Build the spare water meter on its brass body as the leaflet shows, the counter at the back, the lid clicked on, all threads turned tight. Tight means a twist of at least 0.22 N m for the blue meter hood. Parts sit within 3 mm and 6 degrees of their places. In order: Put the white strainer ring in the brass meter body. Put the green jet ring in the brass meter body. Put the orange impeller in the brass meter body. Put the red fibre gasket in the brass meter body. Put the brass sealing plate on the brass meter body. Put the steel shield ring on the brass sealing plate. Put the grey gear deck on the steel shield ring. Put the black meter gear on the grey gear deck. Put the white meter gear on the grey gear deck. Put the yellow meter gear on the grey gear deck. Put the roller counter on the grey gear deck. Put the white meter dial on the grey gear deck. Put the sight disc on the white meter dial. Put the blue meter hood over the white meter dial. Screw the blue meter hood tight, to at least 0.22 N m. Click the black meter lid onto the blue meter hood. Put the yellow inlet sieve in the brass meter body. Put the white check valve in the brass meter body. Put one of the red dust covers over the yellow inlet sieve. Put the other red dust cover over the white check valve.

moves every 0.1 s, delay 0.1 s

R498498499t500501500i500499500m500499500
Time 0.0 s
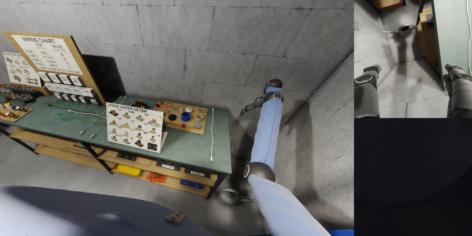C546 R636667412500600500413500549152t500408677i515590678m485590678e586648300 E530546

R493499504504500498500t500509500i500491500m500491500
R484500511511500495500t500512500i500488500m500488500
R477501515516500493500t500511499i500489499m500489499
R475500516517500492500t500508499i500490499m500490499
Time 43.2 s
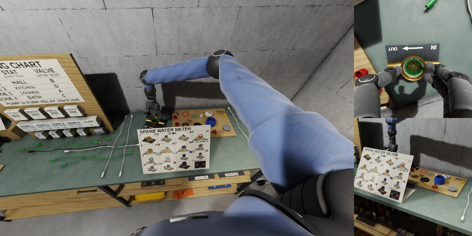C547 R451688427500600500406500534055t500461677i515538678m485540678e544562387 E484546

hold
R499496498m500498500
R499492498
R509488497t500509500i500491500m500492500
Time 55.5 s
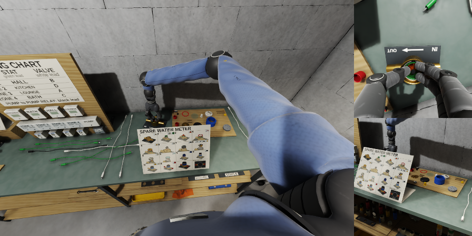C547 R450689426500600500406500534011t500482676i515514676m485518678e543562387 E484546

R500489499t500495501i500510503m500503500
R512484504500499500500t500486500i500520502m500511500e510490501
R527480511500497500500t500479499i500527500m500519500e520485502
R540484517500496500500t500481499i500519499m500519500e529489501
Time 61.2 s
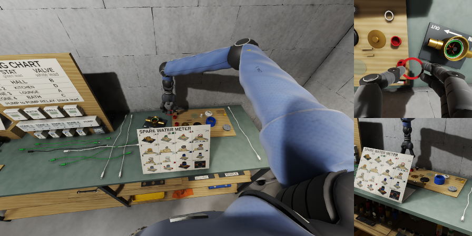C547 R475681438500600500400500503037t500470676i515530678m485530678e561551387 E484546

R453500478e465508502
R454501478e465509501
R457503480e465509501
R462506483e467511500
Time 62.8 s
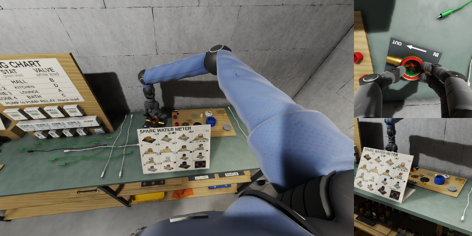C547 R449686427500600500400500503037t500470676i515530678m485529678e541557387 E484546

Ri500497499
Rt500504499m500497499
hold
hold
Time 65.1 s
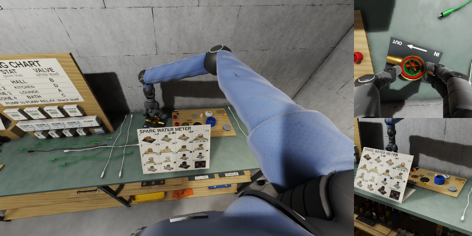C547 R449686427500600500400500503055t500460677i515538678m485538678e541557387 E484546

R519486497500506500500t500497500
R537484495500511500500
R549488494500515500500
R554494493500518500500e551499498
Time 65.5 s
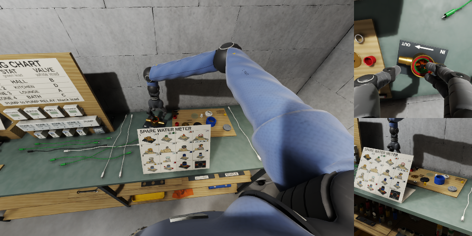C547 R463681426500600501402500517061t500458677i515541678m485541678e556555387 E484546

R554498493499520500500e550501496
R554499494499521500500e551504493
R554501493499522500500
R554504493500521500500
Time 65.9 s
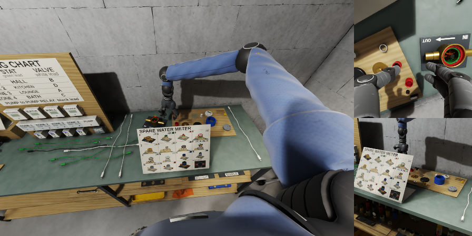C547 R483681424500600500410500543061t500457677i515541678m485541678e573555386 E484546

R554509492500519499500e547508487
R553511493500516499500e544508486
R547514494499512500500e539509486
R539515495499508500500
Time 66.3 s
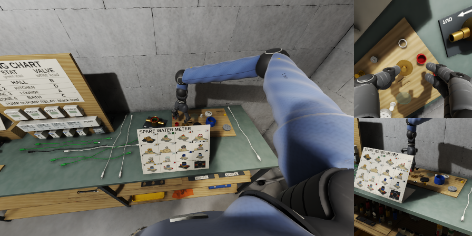C547 R508687421500600500426500567062t500457677i515541678m485541678e598559379 E484546

R522509496500504499500
R507502498
R499498499
hold
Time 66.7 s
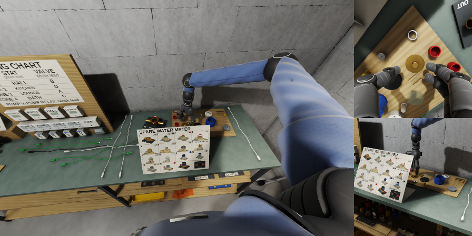C547 R514690420500600500428500569062t500457677i515541678m485541678e603561377 E484546

R499500499
R497508500500503500500
R494516501500506500500
R494519501500505500500
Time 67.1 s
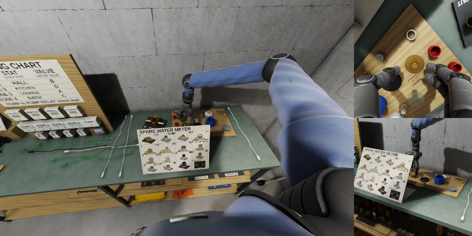C547 R513693421500600500430500572062t500457677i515541678m485541678e602562378 E484546

R497516500
R500510499
R500505499
hold
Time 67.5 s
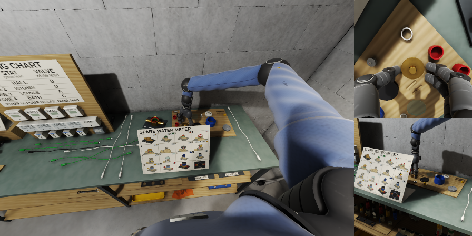C547 R513700421500600500432501574062t500457677i515541678m485541678e599567378 E484546

hold
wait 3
Rt500509500i500491500m500492500
Rt500512500i500488500m500488500
Rt500513500i500488500m500488500
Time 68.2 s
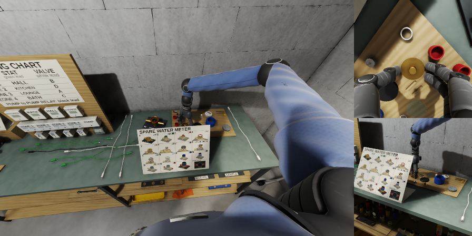C547 R512700421500600500432500574049t500464677i515535678m485535678e600567378 E484546

Rt500512500i500488500m500488500
Rt500503499i500498499m500498499
Rt500505497i500496498m500496498
Rt500510496i500493497m500493497
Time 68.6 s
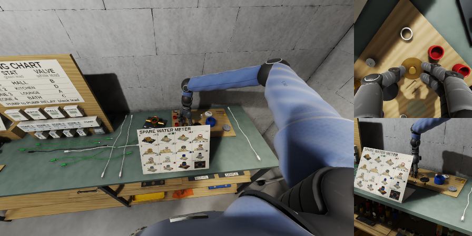C547 R512700421500600500432501574037t500470677i515530678m485530678e599567378 E484546

Ri500492498
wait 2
R499497498
R499495498
R500490499e500493501
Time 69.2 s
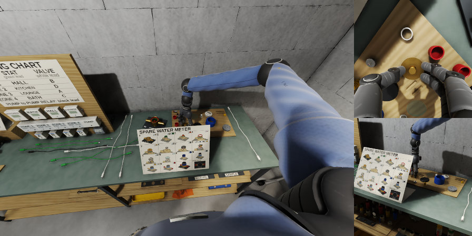C547 R512699421500600500432500574037t500470676i515530678m485530678e600567378 E484546

R500484499e502492500
R499480499e502492500
R499479499e502492500
R499484498e501494500
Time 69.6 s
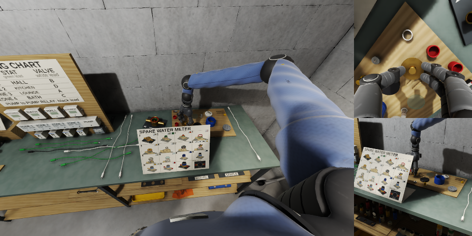C547 R513692421500600500432500574037t500470676i515530678m485530678e601561378 E484546

hold
R499497499
hold
hold
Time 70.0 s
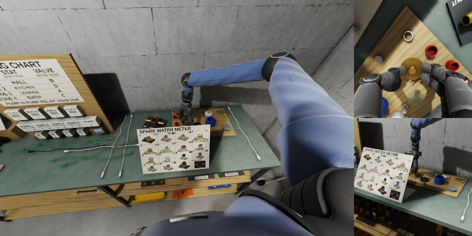C547 R513690421500600500432500574037t500470676i515530678m485530678e601561378 E484546

R483490500
R467482502
R455480503
R450484504e460496512
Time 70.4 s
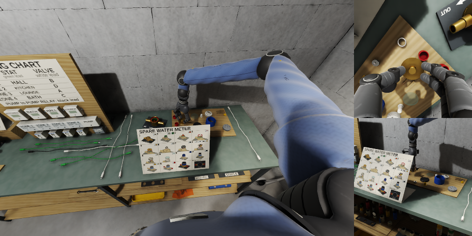C547 R501685422500600500432500574037t500470676i515530678m485530678e592559381 E484546

R448487504e454497513
R448490504e453499511
R448493503e449492510
R448495503e446488509
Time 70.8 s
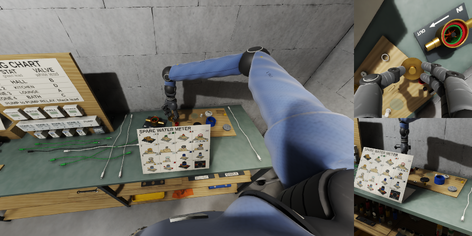C547 R479682424501600499432501574037t500470676i515530678m485530678e572557386 E484546

R448497504e447494506
R448500503e449506504
R450501504e451509502
R456506503e456511499
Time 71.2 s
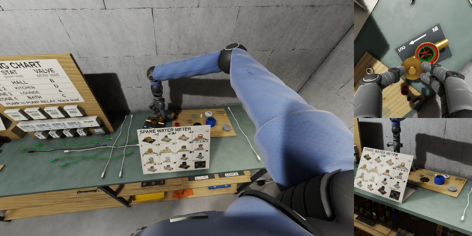C547 R460681426501600499432501574037t500470676i515530678m485530678e555555388 E484546

R471507502e470508498
R486508500
R497506499
R499500499
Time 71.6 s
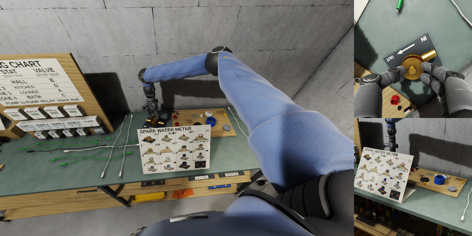C547 R450685427501600500432501574037t500470676i515530678m485530678e542558387 E484546

hold
hold
R498500499
R498501498
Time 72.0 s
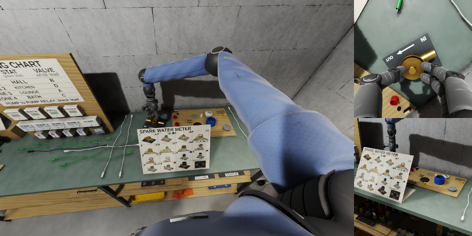C547 R450686427500600500432500574037t500470676i515530678m485530678e541559387 E484546

R499503498
R500503499
hold
R500501498
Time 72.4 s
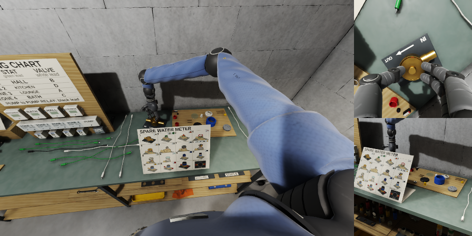C547 R449687427500600500432500574037t500470676i515529678m485530678e541560387 E484546

R500501498500500500500
hold
hold
Rt500506498i500496499m500496499
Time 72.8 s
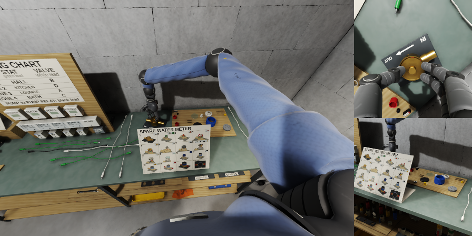C547 R449687427499600500432499574037t500470676i515529678m485530678e542560387 E484546

Rt500498500i500503500m500503500
Rt500492500i500508500m500507500
Rt500490500i500509500m500508500
Rt500489501i500509501m500509501
Rt500489502m500504501
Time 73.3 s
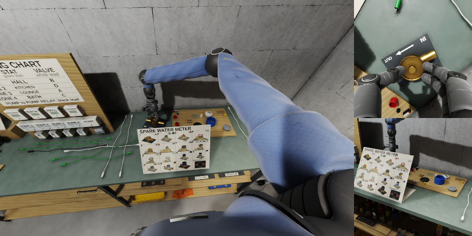C547 R449687427500600500432500574048t500466676i515536678m485536677e542560387 E484546

Rt500496500i500501500
Rt500501500i500499500m500499500
hold
R499499499
Rt500501500
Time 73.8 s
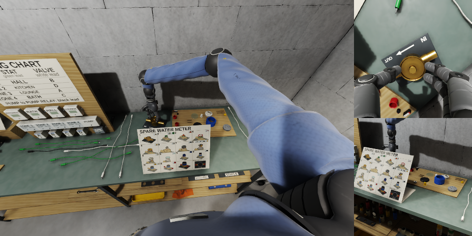C547 R450687427500600500432500574056t500460677i515538678m485538678e542560387 E484546

Rt500501500
Rt500502500
hold
Rt500498501i500502501m500502501
Rt500486504i500515503m500515503
Rt500464504i500531504m500531504
Rt500456500i500544500m500544500
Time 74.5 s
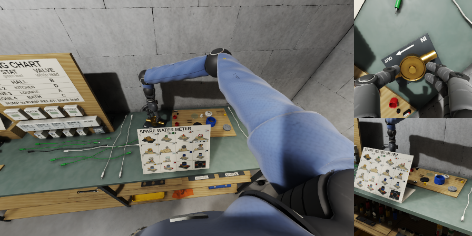C547 R449687427500600500432500574086t500445681i515553682m485553682e541560387 E484546

Rt500466496
Rt500483496i500522495m500522495
Rt500490497i500510497m500510497
hold
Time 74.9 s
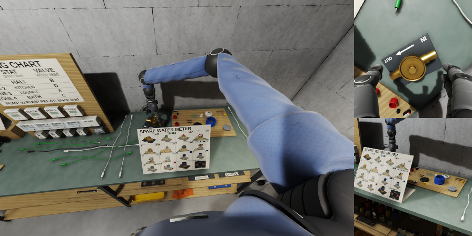C547 R449687427500600500432500574152t500410677i515588679m485588679e542560387 E484546

Rt500497499
R499496499
R500491499t500501500
R504486496t500509500i500491500m500491500
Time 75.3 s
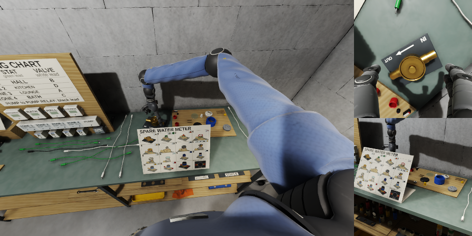C547 R449686427500600500432500574152t500408676i515591678m485591678e542559387 E484546

R512483493t500512500i500488500m500488500
R519485490501499501500t500511500i500489500m500489500
R524489488t500509500i500489500m500489500
R525493486501499501500t500507500i500489500m500489500
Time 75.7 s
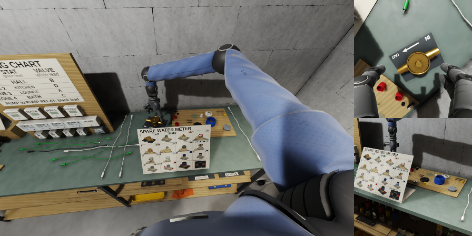C547 R457681424499600501432498573132t500422677i515576678m485576678e553556388 E484546

R524495487t500506500i500489500m500489500
R524496487501500501500t500506500i500489500m500489500e529496498
R525496487501499501500t500507500i500489500m500489500
R526495486501499501500t500507500i500489500m500489500
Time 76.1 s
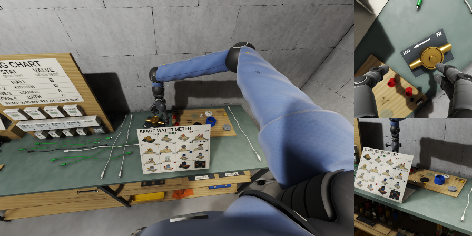C547 R468678419497600503431496572110t500430677i515562678m485562678e566553387 E484546

R525496486501499501500t500508500i500489500m500489500
R525498487501499501500t500509500i500489500m500489500
R525500486501499501500t500509500i500488496m500488496
R525502486501499501500t500509499i500488490m500488490e529500494
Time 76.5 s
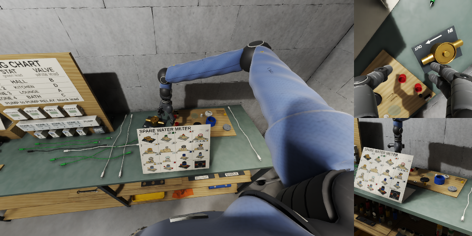C547 R477678414495600505430493571089t500439677i515550678m485550678e576553385 E484546

R525504487t500509499i500488484m500488484
R525505488501499501500t500509500i500489486m500489486
R524508487t500512492i500489492m500489492
R523509487t500512488i500490497m500490497
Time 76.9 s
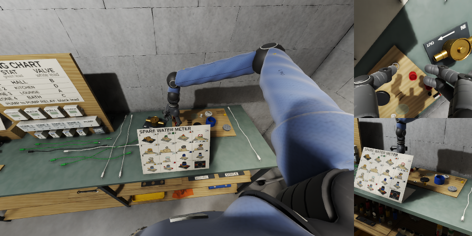C547 R489682408494600507429491570057t500453675i515532661m485532661e592554381 E484546

R522511488500500501500t500512484i500496499m500496499
R521514489501499501500t500511489i500497500m500496500
R520516490t500509494i500498500m500498500
R514513492t500507498e513506495
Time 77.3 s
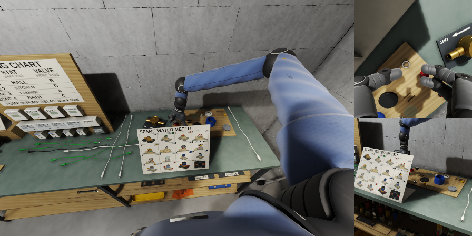C547 R498688404492599507429489569036t500468659i515527660m485526660e601558378 E484546

R506505495t500501502
Rt500496502i500498499m500498499
Rt500502500i500500499m500500499
Ri500501500
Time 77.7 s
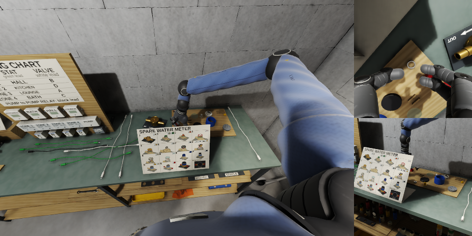C547 R500689403492599507429489569034t500468660i515525660m485525660e602558378 E484546

R499505498i500501500m500501500
R499516497
R499525497
R499528498
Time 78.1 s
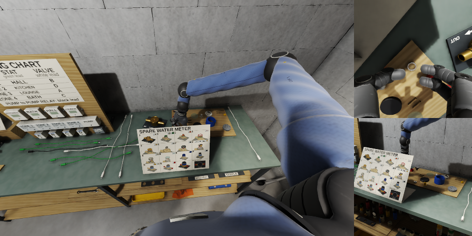C547 R500696403493599507429490569031t500472659i515526660m485525660e601562378 E484546

R499523499e495513501
R500514498
R500504499
R500500498
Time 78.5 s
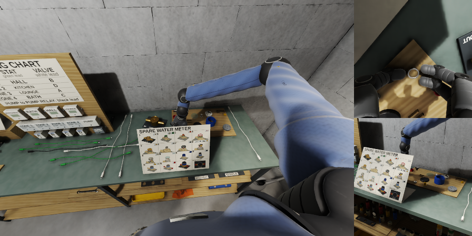C547 R500703402493599507429490569031t500472659i515526660m485525660e600566378 E484546

hold
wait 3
Rt500504500i500496501m500496501
Rt500505500
Ri500495500m500495500
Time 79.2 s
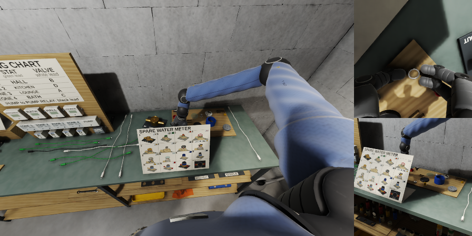C547 R500703402493599507429490569027t500474659i515524660m485524660e600566378 E484546

Rt500503500i500494500m500495500
Rt500503500i500494500m500495500
Rt500503500i500495500m500495500
Rt500504500i500494500m500495500
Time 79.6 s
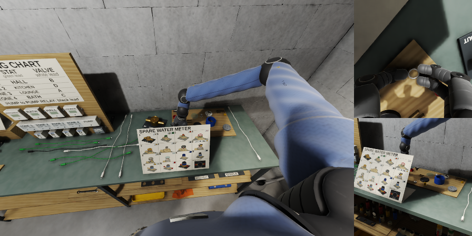C547 R500703402492599507429490569018t500478659i515518660m485519660e600566378 E484546

Rt500499499i500495499m500500499
Rt500501499i500499499m500498499
Rt500504497i500497497m500496497
Rt500506497m500495498
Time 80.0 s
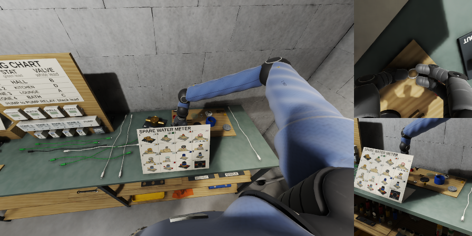C547 R500703402492599507429490569016t500478659i515515660m485518660e600566378 E484546

hold
Ri500496498
Rm500494497
R499498499t500506497
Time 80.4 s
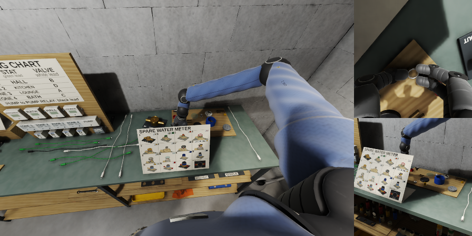C547 R500703402493599507429490569015t500479659i515515660m485518661e600566378 E484546

R499496499
R499493499
R500488499m500493497
R500483499i500495498
R499481499t500507497
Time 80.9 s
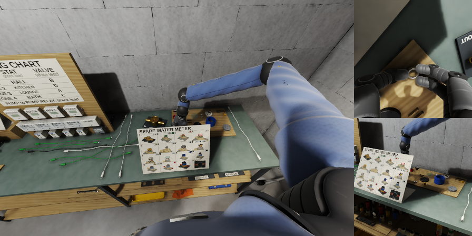C547 R500699403492599507429489569015t500479659i515515660m485518661e601563378 E484546

R499482498
R499488499
Ri500495497
R499498499
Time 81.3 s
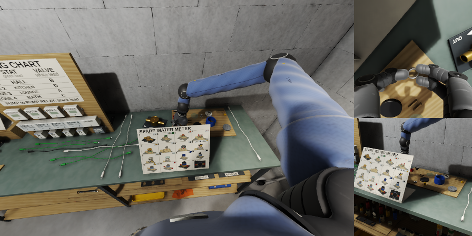C547 R500694403492599507429489569015t500479659i515515660m485518661e602561378 E484546

Rm500492496
R497497500i500494497
R484490506t500508496
R469482513e471491511
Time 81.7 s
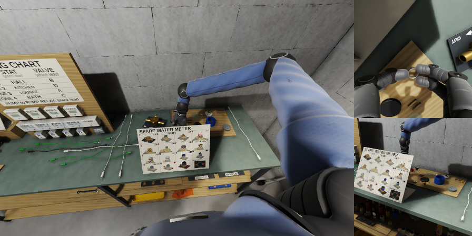C547 R497692404492599507429489569015t500479659i515515660m485518661e599561379 E484546

R458479519e460490514
R453481521e458494513
R451484522e455498512
R451488522e452497511
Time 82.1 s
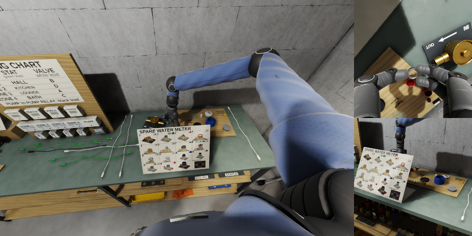C547 R481687412493599507429490569015t500479659i515515660m485518661e587559383 E484546

R451493522
R450495523
R451500522
R455505519e452509503
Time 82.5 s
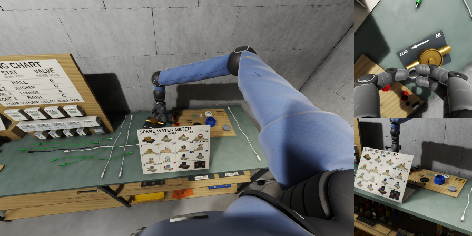C547 R458685423493600507429490569015t500479659i515515660m485518661e560559387 E484546

R470508513e466507501
R486509506
R497505502
hold
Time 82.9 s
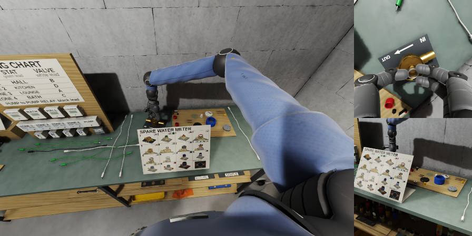C547 R450688427493600507429490569015t500479659i515515660m485518661e551561387 E484546

hold
R499499498
hold
hold
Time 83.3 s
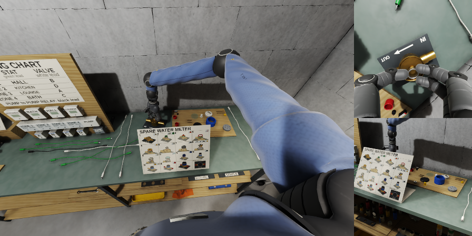C547 R450688427493599507429489569015t500479659i515515660m485518661e550561387 E484546

hold
hold
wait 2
R499501498
R499503498
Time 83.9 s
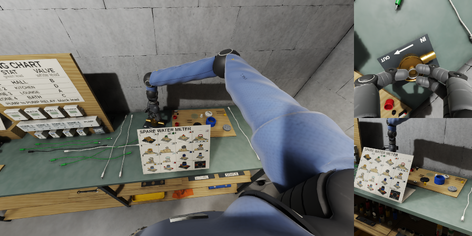C547 R450689427493599507429489569015t500479659i515515660m485518661e550561387 E484546

R500505499
R500505499
R500505499
R500506499
